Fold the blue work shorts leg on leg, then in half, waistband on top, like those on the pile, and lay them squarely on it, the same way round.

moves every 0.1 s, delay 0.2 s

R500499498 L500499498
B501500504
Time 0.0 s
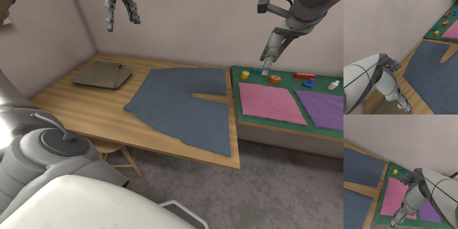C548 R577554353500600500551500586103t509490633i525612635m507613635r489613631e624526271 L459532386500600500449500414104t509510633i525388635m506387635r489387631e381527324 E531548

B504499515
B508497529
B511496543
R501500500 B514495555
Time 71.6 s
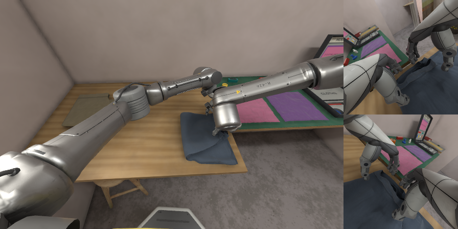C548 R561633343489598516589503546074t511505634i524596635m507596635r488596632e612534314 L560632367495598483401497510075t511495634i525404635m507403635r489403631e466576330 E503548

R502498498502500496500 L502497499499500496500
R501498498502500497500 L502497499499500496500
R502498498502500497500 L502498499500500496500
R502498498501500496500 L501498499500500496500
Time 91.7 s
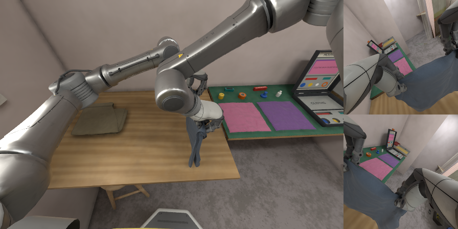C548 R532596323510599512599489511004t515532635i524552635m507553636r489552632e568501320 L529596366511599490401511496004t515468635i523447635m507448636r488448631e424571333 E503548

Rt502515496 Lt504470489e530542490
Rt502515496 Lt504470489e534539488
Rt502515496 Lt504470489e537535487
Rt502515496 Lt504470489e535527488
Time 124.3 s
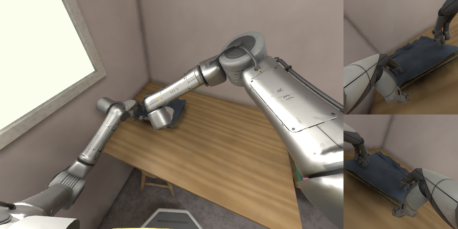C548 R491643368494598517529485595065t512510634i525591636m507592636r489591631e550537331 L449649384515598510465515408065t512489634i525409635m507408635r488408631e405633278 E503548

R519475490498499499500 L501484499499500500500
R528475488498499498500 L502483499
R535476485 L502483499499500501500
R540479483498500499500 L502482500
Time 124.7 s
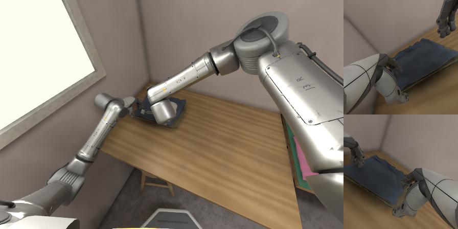C548 R496634366495599515528487595065t512510634i525591636m507592636r489591631e555530330 L449644383515598510465515408065t512489634i525409635m507408635r488408631e405632279 E503548

R542482481498499498500 L503481500500501502500
R542487481498499498500 L504482501
R540491482498499498500 L504483501
R538494484498499498500 L504483501500500501500
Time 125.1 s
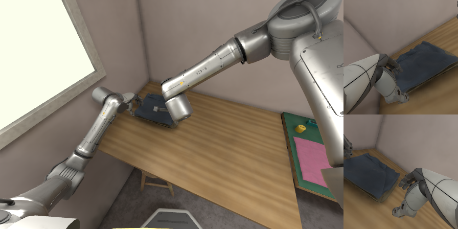C548 R511625359496599513527489596065t512510634i525591636m507592636r489591631e569519327 L450637384514599509464513408065t512489634i525409635m507408635r488408631e404629283 E503548

R537495484498499498500e528488489 L504483501499500502500
R536496485498499498500 L505484502500501502500
R534496485498499498500 L505485502
R532497486498499498500 L505486502500500501500
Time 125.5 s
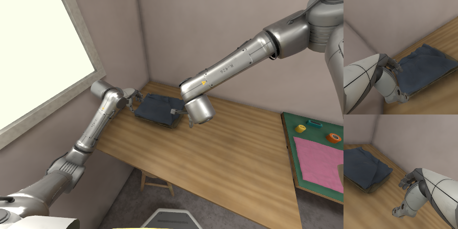C548 R529622352499599510525491596065t512510634i525591636m507592636r489591631e585512321 L451629385511599508463512408065t512489634i525409635m507408635r488408631e404625289 E503548

R530498487498499499500 L505487502499500501500
R527498489499499499500 L505489501
R524498490499499499500 L504491501500501501500
R519499491499499499500 L503493501
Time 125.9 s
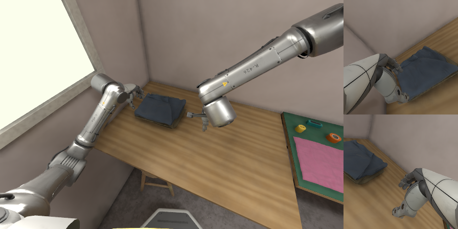C548 R542621346500600508523492597065t512510634i525591636m507592636r489591631e596510316 L453624386510599508463511408065t512489634i525409635m507408635r488408631e404623293 E503548

R515499493e510497493 L502493501
R509500495
hold
hold
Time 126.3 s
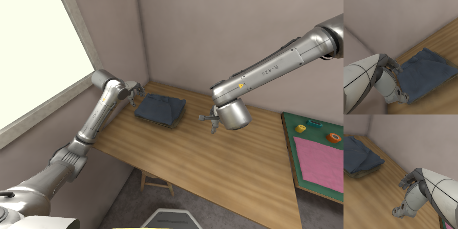C548 R550621343501600507522493597065t512510634i525591636m507592636r489591631e601508313 L454621387509599508462511408065t512489634i525409635m507408635r488408631e404621295 E503548

hold
hold
R495499503500499500500t500501500i500499500m500498500r500498500 L501499501t500498500i500502500m500501500r500502501
R490499507501499500500t501504500i500496500m500495500r500495500 L501500504t501495500i500506500m500505500r500505501
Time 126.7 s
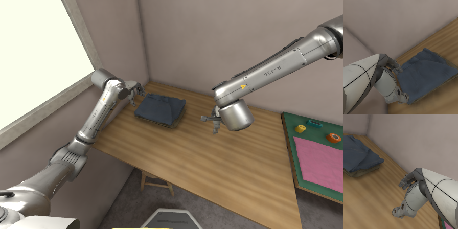C548 R550621343501600507522493597065t512510634i525591636m507592636r489591631e601508313 L454621387509599508462511408065t512489634i525409635m507408635r488408631e405622295 E503548

R486499511502498500500m500495500r500495500 L501502506501500500500r500505500
R483500513502498501500t501504500i500496500m500495500r500495500 L500503507t501496500i500505500m500505500r500505500
R481500514502498501500t501504500i500495500m500494500r500495500 L500503508502500500500t501496500i500505500m500504500r500505500
R479500515502497501500t501504500i500495500m500494500r500495500 L501503509502500499500t501496500i500505500m500504500r500505500
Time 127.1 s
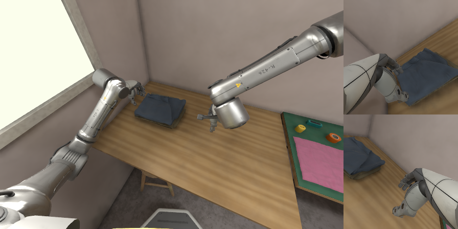C548 R545621347501600508519492598057t513514634i524588636m507587636r489587631e597509315 L454622389509599508462511408055t513485634i525414635m507413635r488413631e405621296 E503548

R477500518502497502500t501504500i500495500m500494500r500495500 L502504510502500499500t501496500i500504500m500504500r500505500
R475501519502497502500t501504500i500494500m500494500r500495500 L502505510502500499500t501496500i500504500m500504500r500505500
R474502521503496502500t501504500i500494500m500494500r500495500 L502506511t501496500i500504500m500504500r500505500
R472502522503496502500t501505500i500494500m500494500r500495500e478508511 L502506512502499499500t501496500i500504500m500504500r500505500
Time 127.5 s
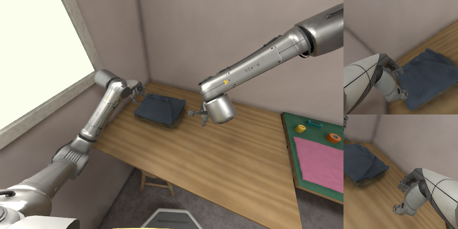C548 R536622354499599510516490598045t513519634i524581636m507579636r489580631e591511319 L455624394510599510462514409045t514480634i525420635m507418635r488419631e407621297 E503548

R471502523503496502500t501505500i500494500m500494500r500495500 L502506513503499499500t501496500i500504500m500504500r500505500
R470503523503496502500t501505500i500494500m500494500r500495500 L502507512503500499500t501496500i500504500m500504500r500505500
R470504523504496502500t501505500i500494500m500494500r500495500 L502509512503500500500t501496500i500504500m500504500r500505500
R470504524504496502500t501505500i500494500m500494500r500495500 L503509512503500500500t501496500i500504500m500504500r500505500
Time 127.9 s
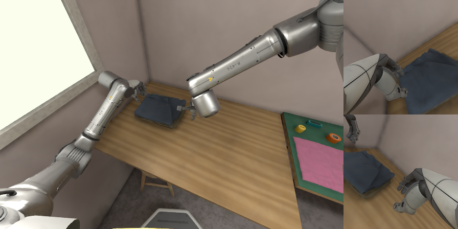C548 R524623364496599514510487599031t514525634i524573636m507571636r489574631e582515323 L456628399512598513463517409035t514475634i525425635m507423635r488426631e409621298 E503548

R470504525504495502500t501505500i500494500m500494500r500495500 L503509512503500499500t501497500i500504500m500504500r500505500
R470505525504495502500t501505500i500493500m500494500r500495500 L503509512t501496500i500504500m500504500r500505500
R470505524504495503500t501505500i500494500r500495500 L503510512502500499500i500504500m500504500r500505500
R471506524504496503500t501505500r500495500 L503510511503500499500t501496500i500504500m500504500r500505500
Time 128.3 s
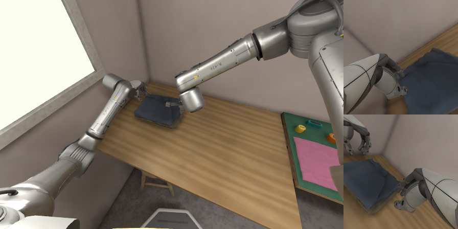C548 R510626375493598518504482598018t515531634i525566636m507564636r489567631e573521327 L457632405513598517463520410025t515471634i525430635m507428635r488433631e411621299 E503548

R473508524504495502500t501505500 L503510510503500499500t501496500i500504500m500504500r500504500
R474510524504495502500t501505500r500498500e479521506 L503510510503500499500i500504500m500504500
R477511524504496503500t500501499i500499499m500500499e480521505 L503510510t501496500i500504500m500504500
R480514524504496503500t500504499i500497499m500498499 L503510508502500500500i500504500m500504500
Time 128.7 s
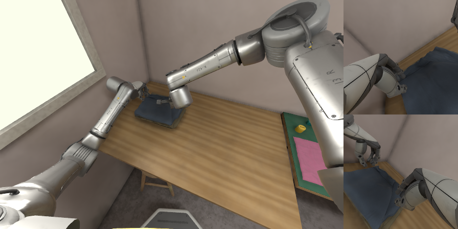C548 R498629386489597522498478598007t516537634i524561636m507561636r489562631e564528329 L458637410514597519463523410015t516466634i525436635m507434635r488438632e414622300 E503548

R483515524504496503500t500502500i501500500m499500500 L503510507502500499500t501496500m500504500
R485516522503496502500i500501500 L503510506502500499500t501497500i500501500
R488515520503497502500m500501500 L503509506t500499500i500501500m499500500
R491515518503497502500 L502508505502499500500t501492497i499505498m500502499
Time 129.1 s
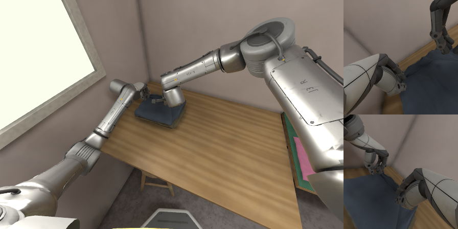C548 R489635397484596525493474596003t517540634i525559635m506560635r489561631e557537331 L459641414515596522463526411006t517462634i525440635m507439635r488439632e416622300 E503548

R495516517 L502507504t500499500i500499500m500501500
R498517515 L502507504502500500500t500496499i500502499m500501500
R500516513 L503505503t500491497i499505498m500502499
R501514512 L502505502501500499500t501483494i498510497m500505498
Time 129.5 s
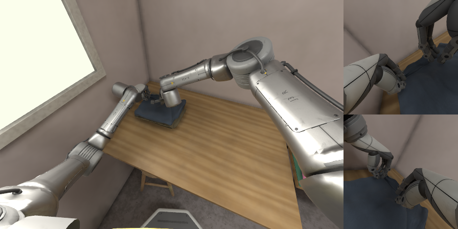C548 R485642405482595527490471595004t517540634i524560635m507560635r489561631e552546331 L459645417515596524464528411001t517458633i524441635m507440635r488439632e418622300 E503548

R503512509 L503506504t501487495i499507497m500504498
R504511507 L503509506t499507503i501497501m500497502
R505509507 L504509507i501496501m500496502
R505508507 L504507507t499506502i500498501
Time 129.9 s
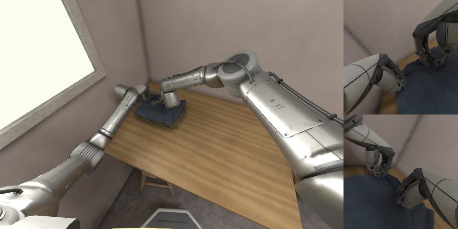C548 R485648410482595527490471595004t517540634i524560635m507560635r489561631e550553331 L460648419517595525464529412000t518453632i524443634m506443633r488439632e420622301 E503548

R505505508 L505504508
R505504509 L505503509
R506502510 L506502510
R506502511 L506501511
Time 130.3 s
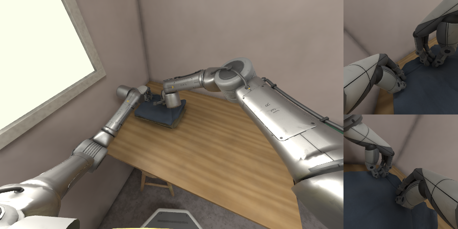C548 R486652414482595527490471595004t517540634i524560635m507560635r489561631e548557330 L462652423517595525464529412004t517460634i525440636m506440635r488439631e423620304 E503548

R506501511 L506501512
R506500511 L505500512t500499500
R507499511 L505499512
R507499511 L506499512
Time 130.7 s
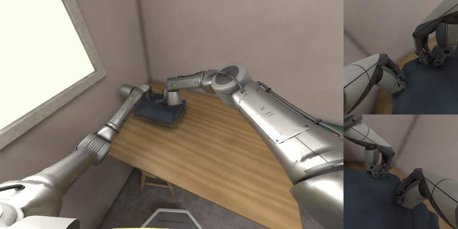C548 R488653418482595527490471595003t517540634i524560635m507560635r489560631e547559330 L463653428517595525464529412004t517460634i525440635m506440635r488439631e425618308 E503548

R506500511t500501500r500502501 L506499512
R506499511 L506499512
R506499510 L506499511
R506499509 L506499511
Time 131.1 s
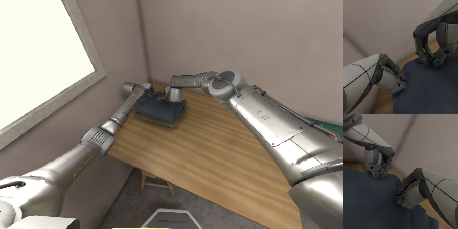C548 R490653424482595527490471595003t517541634i524560635m507560635r489560631e545563329 L465653433517595525464529412004t517460635i525440635m506440635r488439631e429613313 E503548

R506499509 L506498511t500498500
R506498508 L506498510
R507495508t500500501 L506495509
R507492507r500502500 L505491509t500499499
